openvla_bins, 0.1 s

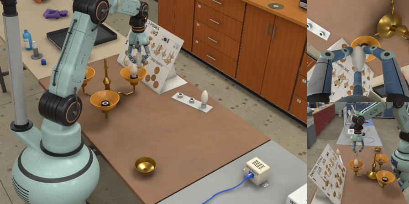R -68 -203 1866, 0 81 59, -86 -30 42, 29, tips 0 -21 146, 20 11 147, -20 12 146. Base. Camera 1150, 0 -81 -58

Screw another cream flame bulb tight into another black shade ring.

110 122 127 128 107 113 26 128 128 128 128 128 128 128 128 128 128 128 128
